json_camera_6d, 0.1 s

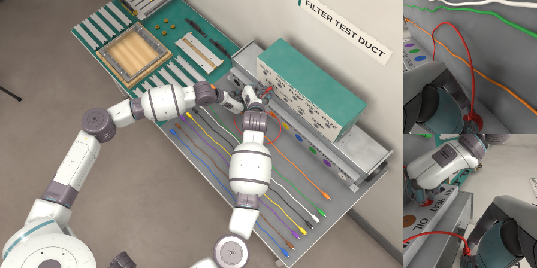R 267 -180 1435, 71 -36 60, -65 -66 37, 3, tips 21 40 153, 25 72 156, 9 56 78. L 202 -178 1619, 58 -49 64, -64 -77 -1, 2, tips 20 -43 153, 24 -75 155, 8 -56 78. Base. Camera 1479, -12 -40 -91
{"right": {"position": [0.267, -0.180, 1.435], "rotation": [-0.266, 0.656, 0.707, -0.647, -0.665, 0.374], "gripper": 0.003, "thumb": [0.021, 0.040, 0.153], "index": [0.025, 0.072, 0.156], "middle": [0.009, 0.056, 0.078]}, "left": {"position": [0.202, -0.178, 1.619], "rotation": [-0.498, 0.409, 0.764, -0.640, -0.768, -0.006], "gripper": 0.002, "thumb": [0.020, -0.043, 0.153], "index": [0.024, -0.075, 0.155], "middle": [0.008, -0.056, 0.078]}, "base": [0.000, 0.000, 0.000]}

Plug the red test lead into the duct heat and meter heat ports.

{"right": {"position": [0.265, -0.177, 1.434], "rotation": [-0.265, 0.656, 0.706, -0.647, -0.664, 0.375], "gripper": 0.006, "thumb": [0.021, 0.038, 0.153], "index": [0.025, 0.074, 0.156], "middle": [0.009, 0.055, 0.079]}, "left": {"position": [0.199, -0.177, 1.617], "rotation": [-0.499, 0.409, 0.764, -0.640, -0.768, -0.007], "gripper": 0.004, "thumb": [0.021, -0.041, 0.153], "index": [0.024, -0.077, 0.155], "middle": [0.008, -0.056, 0.078]}, "base": [0.000, 0.000, 0.000]}
